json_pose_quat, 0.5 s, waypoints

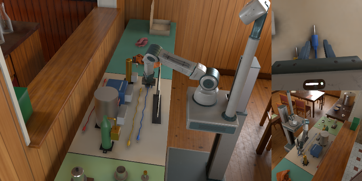R 463 -388 761, 0 -50 -87, -100 0 0, 36. Base. Camera 330 1399 2045, 11 -79 -60, -99 -15 3
{"arm": {"position": [0.463, -0.388, 0.761], "rotation": [0.182, 0.682, -0.684, 0.184], "gripper": 0.036}, "base": [0.000, 0.000, 0.000]}

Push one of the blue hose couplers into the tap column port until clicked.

{"arm": {"position": [0.464, -0.389, 0.760], "gripper": 0.000}}
